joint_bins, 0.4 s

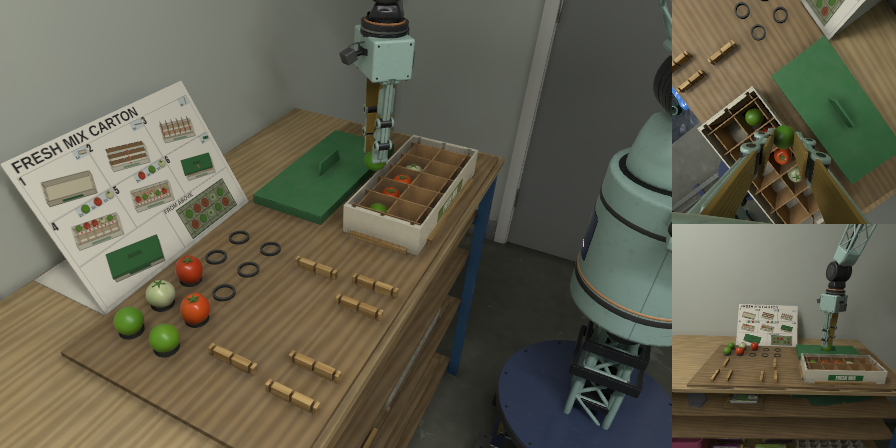R joints -21 26 124 2 29 -25, 590 223 155, 1 2 -100, 71 -71 -1, 37. Torso joints 147. Base. Camera 161 1184 695, 39 -72 -58, -88 -48 1

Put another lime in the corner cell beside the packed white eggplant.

157 118 149 128 116 99 47 128 128 128 128
